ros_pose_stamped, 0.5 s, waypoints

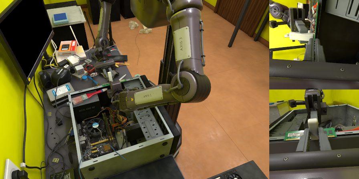R 284 -9 197, 0 100 1, 100 0 -1, 18. L 284 46 185, -1 -94 -34, 0 34 -94, 0. Base. Camera 425 773 901, -24 -65 -72, -94 35 0
right_pose: {position: {x: 0.2836, y: -0.0088, z: 0.1966}, orientation: {x: -0.499, y: -0.496, z: -0.498, w: 0.506}}
right_gripper: {position: 0.0177}
left_pose: {position: {x: 0.2839, y: 0.0458, z: 0.1855}, orientation: {x: -0.004, y: -0.819, z: 0.573, w: 0.002}}
left_gripper: {position: 0.0001}
base: {forward: 0.0000, left: 0.0000, turn_left: 0.000}

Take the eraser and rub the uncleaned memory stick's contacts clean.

right_pose: {position: {x: 0.2628, y: -0.0071, z: 0.1939}, orientation: {x: -0.504, y: -0.498, z: -0.501, w: 0.496}}
right_gripper: {position: 0.0089}
left_pose: {position: {x: 0.2836, y: 0.0453, z: 0.1846}, orientation: {x: -0.005, y: -0.819, z: 0.574, w: 0.003}}
left_gripper: {position: 0.0000}
base: {forward: 0.0005, left: 0.0001, turn_left: 0.000}
